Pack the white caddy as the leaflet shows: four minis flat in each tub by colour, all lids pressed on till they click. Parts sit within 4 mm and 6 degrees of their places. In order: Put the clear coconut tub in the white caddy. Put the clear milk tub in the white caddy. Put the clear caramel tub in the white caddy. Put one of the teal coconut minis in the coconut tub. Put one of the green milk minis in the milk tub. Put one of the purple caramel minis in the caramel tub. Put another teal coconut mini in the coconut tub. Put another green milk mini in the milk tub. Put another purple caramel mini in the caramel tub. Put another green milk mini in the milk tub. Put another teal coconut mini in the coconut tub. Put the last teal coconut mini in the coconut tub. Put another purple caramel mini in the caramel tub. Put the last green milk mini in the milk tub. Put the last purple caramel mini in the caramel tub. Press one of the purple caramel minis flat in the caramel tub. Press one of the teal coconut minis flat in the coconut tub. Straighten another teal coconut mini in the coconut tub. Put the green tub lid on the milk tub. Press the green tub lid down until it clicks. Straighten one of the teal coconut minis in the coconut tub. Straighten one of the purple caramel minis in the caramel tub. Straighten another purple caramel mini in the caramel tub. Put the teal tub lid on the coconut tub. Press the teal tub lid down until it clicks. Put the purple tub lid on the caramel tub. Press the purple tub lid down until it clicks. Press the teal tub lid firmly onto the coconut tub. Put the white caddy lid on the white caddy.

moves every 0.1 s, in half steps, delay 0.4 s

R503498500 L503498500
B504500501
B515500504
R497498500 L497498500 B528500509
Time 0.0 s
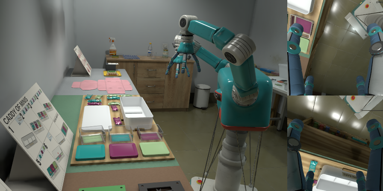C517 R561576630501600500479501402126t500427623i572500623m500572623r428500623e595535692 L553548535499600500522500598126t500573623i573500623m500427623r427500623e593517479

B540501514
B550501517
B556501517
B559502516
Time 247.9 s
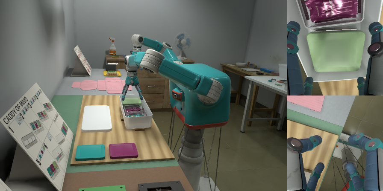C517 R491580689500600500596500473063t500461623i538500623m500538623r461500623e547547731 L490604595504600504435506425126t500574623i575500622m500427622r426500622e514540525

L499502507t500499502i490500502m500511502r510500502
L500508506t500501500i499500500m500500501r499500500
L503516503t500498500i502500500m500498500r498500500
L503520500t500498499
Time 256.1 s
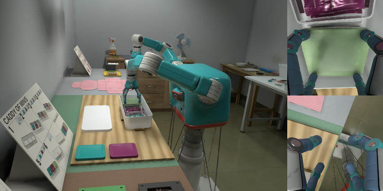C517 R491580689500600500596500473063t500461623i538500623m500538623r461500623e547547731 L489611597505600505438507422108t500561623i561500623m500439623r439500623e512544528

L499508504t500500501i498500501r501500501
hold
L499508504
L500506503i497500501
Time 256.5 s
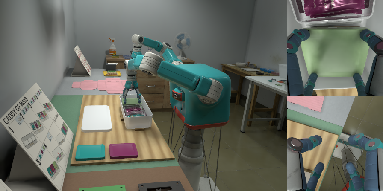C517 R491580689500600500596500473063t500461623i538500623m500538623r461500623e547547731 L489611597505600505438507421108t500561623i562500623m500439623r439500623e512544528

L500500503501500499500i496500501
L499492501
L499476499i496500501
L499462496503500500500i499500500
L503464483t500500499i501500499
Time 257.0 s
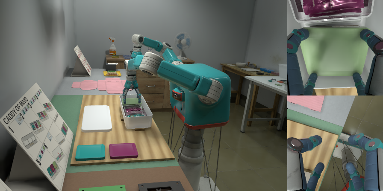C517 R491580689500600500596500473063t500461623i538500623m500538623r461500623e547547731 L489611598505600505439506421108t500561623i563500623m500439623r440500623e512544529

L506474469
L504486476
L503494492i501500500
hold
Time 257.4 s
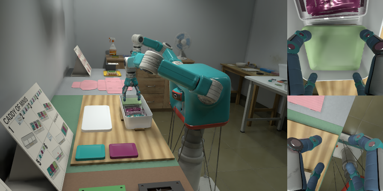C517 R491580689500600500596500473063t500461623i538500623m500538623r461500623e547547731 L488606597505600506439507421108t500561624i559500624m500439623r440500624e513542528

hold
L506492472501534501500t500495500i495500500m500505500r503500499
L511488443504568504500t500487500i488500500m500513500r511500499
L518492417504580504500i488500500m500513500r511500500
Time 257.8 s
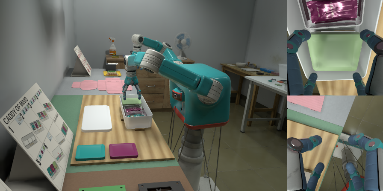C517 R491580689500600500596500473063t500461623i538500623m500538623r461500623e547547731 L489604593505600506439508421108t500561623i560500623m500439623r440500624e514540523

L523498398504582504500i488500500m500513500r512500500
L525500387504584504500t500496500i488500500m500513500r513500500
L528502384504582504500t500497500i490500500m500505500r511500500
L527506388503584506500t500495500i495500500m500505500r505500500e542518395
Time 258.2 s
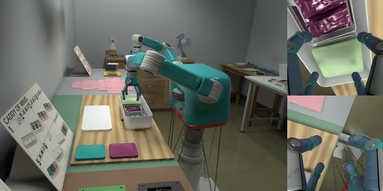C517 R491580689500600500596500473063t500461623i538500623m500538623r461500623e547547731 L490602585505600506417508445093t500553623i554500623m500446623r445500623e514540517

L524510400503584506500t500493500i496500500m500503500r504500500e544518411
L518514422504576504500t500499501i495500500m500506500r505500500
L514518443503564503500t500490499i481500496m500519496r519500496
L508512472501538501500t500498500i497500500m500503500r503500500
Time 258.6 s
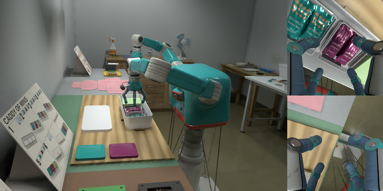C517 R491580689500600500596500473063t500461623i538500623m500538623r461500623e547547731 L495603560505600506400505506075t500546623i541500623m500458623r459500623e519544493

L503502492t500487498i488500497m500513497r512500497
Lt500501501i509500502m500491502r491500502
hold
Lt500505501
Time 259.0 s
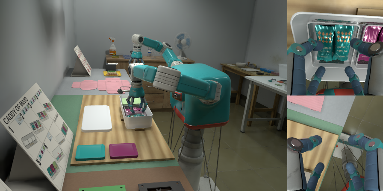C517 R491580689500600500596500473063t500461623i538500623m500538623r461500623e547547731 L498607544505600506416501555058t500539623i532500622m500468622r468500622e526549476

hold
L503498503t500498500i498500500m500501500r502500500
L507496504501500507500t500494499i492500499m500508499r508500499
L511494506503500514500t500497500i498500500m500502500r502500500
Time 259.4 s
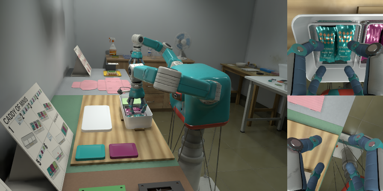C517 R491580689500600500596500473063t500461623i538500623m500538623r461500623e547547731 L498607544505600506418501557060t500538623i536500623m500464623r464500623e527549475

L514494506503498517500m500501500
L513498507504498516500t500501500
L508510506503500508500
L506524503
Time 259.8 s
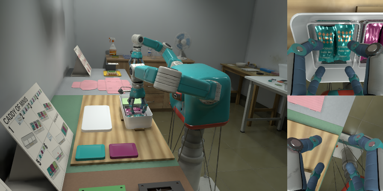C517 R491580689500600500596500473063t500461623i538500623m500538623r461500623e547547731 L499607545502600507418498557056t500535623i534500623m500465623r466500623e527549475

L504532501
L503530503
L503520503
L503512500
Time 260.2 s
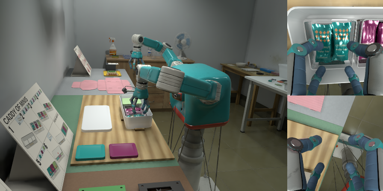C517 R491580689500600500596500473063t500461623i538500623m500538623r461500623e547547731 L501609546493599509418489556057t500535623i535500623m500465623r465500623e529548473

hold
hold
Lm500499500
hold
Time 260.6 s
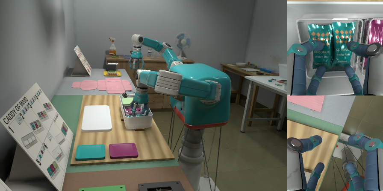C517 R491580689500600500596500473063t500461623i538500623m500538623r461500623e547547731 L501615546493599509418489556057t500535623i535500623m500465623r464500623e528552473

hold
L501500501
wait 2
L501500499
L499500496
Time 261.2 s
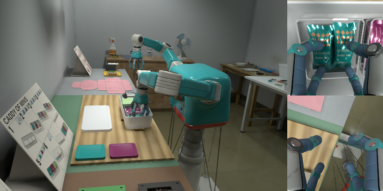C517 R491580689500600500596500473063t500461623i538500623m500538623r461500623e547547731 L501615546493599509418489556058t500535623i536500623m500464623r464500623e528552473

L499500496
L499500496
L497500494
L499500493
hold
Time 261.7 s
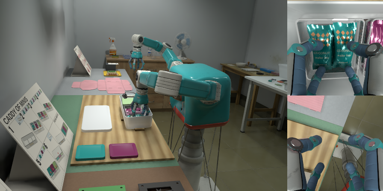C517 R491580689500600500596500473063t500461623i538500623m500538623r461500623e547547731 L501615546493599509418490556057t500535623i536500623m500464623r464500623e528552473

Li500500499
Lm500499501
hold
hold
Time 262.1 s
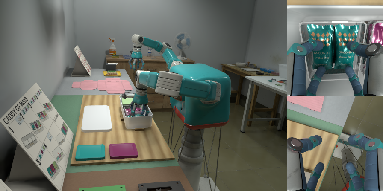C517 R491580689500600500596500473063t500461623i538500623m500538623r461500623e547547731 L500615545493599509418490556057t500535623i536500623m500465623r464500623e528553472

hold
Li500500501
Lt500503500i503500501m500497500r497500500
L500494500i504500501m500496500
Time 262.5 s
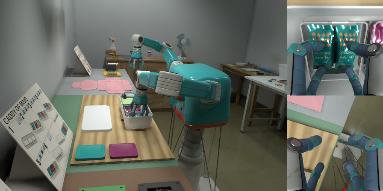C517 R491580689500600500596500473063t500461623i538500623m500538623r461500623e547547731 L500615544493599509418490556058t500535623i535500622m500464623r464500623e529553472

L500488500
L500478500m500498500
L499472499i501500500
L494470497499500493500m500501500e500482508
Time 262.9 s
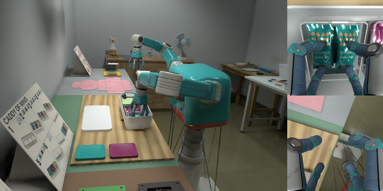C517 R491580689500600500596500473063t500461623i538500623m500538623r461500623e547547731 L500615544493599509418490556058t500536623i536500623m500464623r464500623e529553472

L490470499496500487500
L487470499494502483500
L490474499496502484500i499500500
L496484499
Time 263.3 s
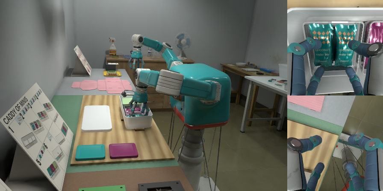C517 R491580689500600500596500473063t500461623i538500623m500538623r461500623e547547731 L500612544493599509418490556064t500538623i539500623m500461623r462500623e529551472

hold
hold
L496502499504500496500t500498500i498500500m500502500r502500500
L487504496508500489500i496500499m500505499r504500499
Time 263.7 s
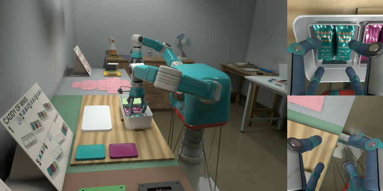C517 R491580689500600500596500473063t500461623i538500623m500538623r461500623e547547731 L498606544504600505418501557063t500538623i539500623m500461623r462500623e527548475

L484506496510500487500t500492498i488500497m500512497r512500497
L486508497508500489500t500497499i496500499m500504499r504500499
L494514500506500494500t500500501i501500501m500498501r499500501
L501524501503500497500t500503501
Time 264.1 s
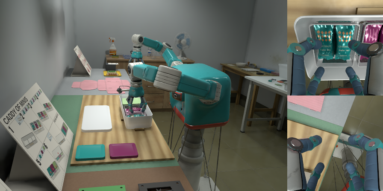C517 R491580689500600500596500473063t500461623i538500623m500538623r461500623e547547731 L497606544506600506418502557063t500538623i538500623m500462623r462500623e527549476

L504530501r496500501
L501528501
L501520501i501500500
L503512500
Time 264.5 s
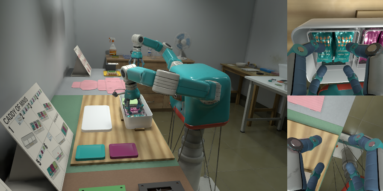C517 R491580689500600500596500473063t500461623i538500623m500538623r461500623e547547731 L494608543514598512418505557052t500534622i532500622m500468622r468500622e526553475

L503506500
hold
hold
hold
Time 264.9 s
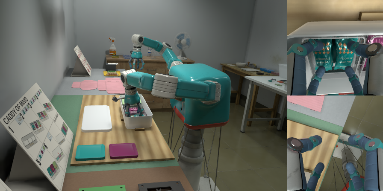C517 R491580689500600500596500473063t500461623i538500623m500538623r461500623e547547731 L495614544515598513418505557058t500536623i535500623m500464623r464500623e525556475

L503500503
L504498504m500500499
L506498503i501500500
hold
hold
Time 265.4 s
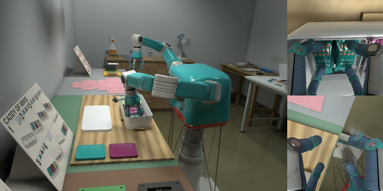C517 R491580689500600500596500473063t500461623i538500623m500538623r461500623e547547731 L495615544515598512418505557058t500536623i535500623m500464623r464500623e525556475

L500496500
L500490500m500500501
L500480500
L501472499499500501500
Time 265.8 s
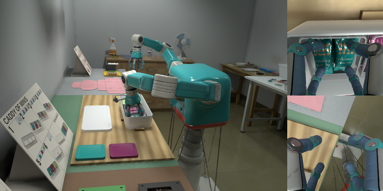C517 R491580689500600500596500473063t500461623i538500623m500538623r461500623e547547731 L495615544515598512418505557058t500536623i536500623m500464623r464500623e525556475

L507470499496500507500
L511470500492500511500
L513470499490500513500
L513472499490500513500
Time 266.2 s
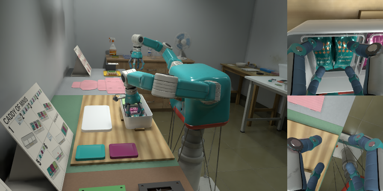C517 R491580689500600500596500473063t500461623i538500623m500538623r461500623e547547731 L495613544515598512418505557058t500536623i536500623m500464623r464500623e525555475

L508482500493500507500
hold
hold
hold
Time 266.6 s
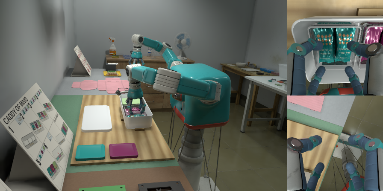C517 R491580689500600500596500473063t500461623i538500623m500538623r461500623e547547731 L497607543507600507418502557058t500536623i536500623m500464623r464500623e527550475

L497492528t500503500i503500500m500497500r497500500
L490488561e467488550
L482488589
L480492602
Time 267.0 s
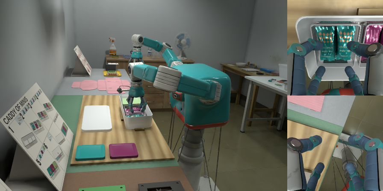C517 R491580689500600500596500473063t500461623i538500623m500538623r461500623e547547731 L498606543505600504418501557058t500536623i536500623m500464623r464500623e527549476

L484498589503500500500
L490502566
L496500535
hold
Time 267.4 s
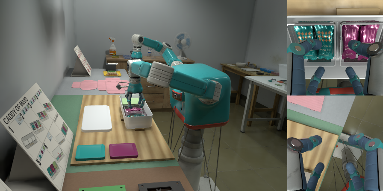C517 R491580689500600500596500473063t500461623i538500623m500538623r461500623e547547731 L495604558505600504418502557063t500538623i538500623m500462623r462500623e521547486

hold
hold
hold
L494502497503498494500t500497500i497500500m500503500r503500500
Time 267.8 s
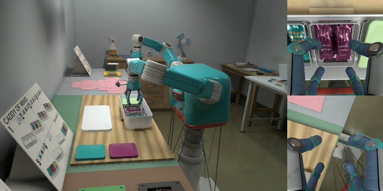C517 R491580689500600500596500473063t500461623i538500623m500538623r461500623e547547731 L493605570505600505418501557063t500539623i539500623m500462623r462500623e515548499

L487506493508498489500t500495499i493500499m500508498r507500499
L484508493510498487500t500498500i497500500m500502500r502500500
L486510494510498487500t500494499i491500498m500509498r509500498
L493518499t500501501i501500501m500498501r499500501
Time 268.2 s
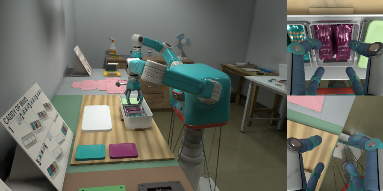C517 R491580689500600500596500473063t500461623i538500623m500538623r461500623e547547731 L493605570505600506418501557063t500539623i539500623m500462623r462500623e515547498

L500526500
L504530501i504500501r496500501
L504530501t500501500
L503522503m500499500
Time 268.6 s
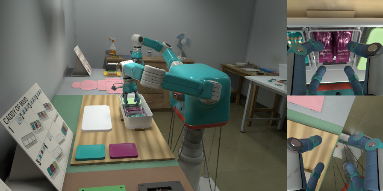C517 R491580689500600500596500473063t500461623i538500623m500538623r461500623e547547731 L490607569515598513417506556052t500534622i532500622m500468622r468500622e514552497

L503512503
L501504501
hold
L500502500
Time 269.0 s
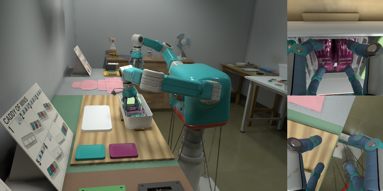C517 R491580689500600500596500473063t500461623i538500623m500538623r461500623e547547731 L490614569515598513417506556057t500536623i535500623m500465623r465500623e513556496

hold
Li502500501
L501502501
L501502504
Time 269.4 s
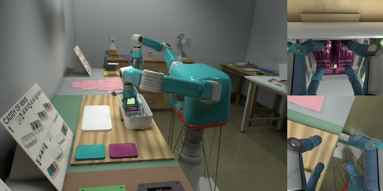C517 R491580689500600500596500473063t500461623i538500623m500538623r461500623e547547731 L490615569515598512417505556058t500536623i535500623m500464623r465500623e513557497

L500502506
L500502506
L501502507
hold
L500502506
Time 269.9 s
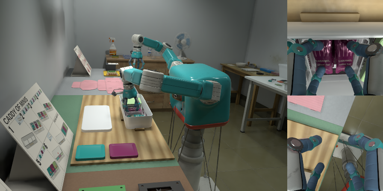C517 R491580689500600500596500473063t500461623i538500623m500538623r461500623e547547731 L490615570514598512417505556058t500536623i535500623m500464623r465500623e513557497

L500502506
L501502504
hold
hold
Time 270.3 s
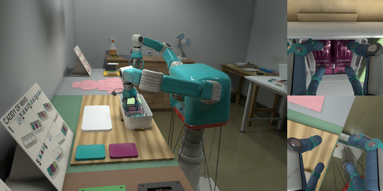C517 R491580689500600500596500473063t500461623i538500623m500538623r461500623e547547731 L490615571515598512417505556058t500536623i536500623m500464623r465500623e512557498

L501502504i502500501
hold
L501502504i502500500
L501502504
L501502504i501500500
hold
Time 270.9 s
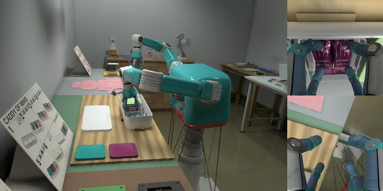C517 R491580689500600500596500473063t500461623i538500623m500538623r461500623e547547731 L490615571515598512417506556058t500536623i536500623m500464623r465500623e512557499

hold
Li500500501
L501500501i499500501
L501496501
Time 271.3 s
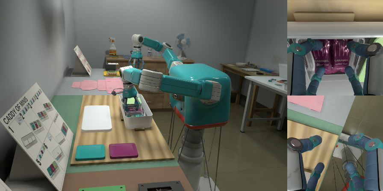C517 R491580689500600500596500473063t500461623i538500623m500538623r461500623e547547731 L490615572515598512417506556058t500536623i537500623m500464623r465500623e512557499

L501492501
L500482500
L501472499i499500500
L507470496497500506500
L513470493492500511500
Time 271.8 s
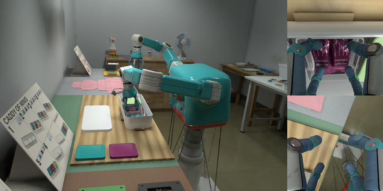C517 R491580689500600500596500473063t500461623i538500623m500538623r461500623e547547731 L490615572515598512417506556058t500536623i537500624m500464623r465500623e512557499

L516468490490500513500
L516470490490500513500i500500499
L511480494493500507500
hold
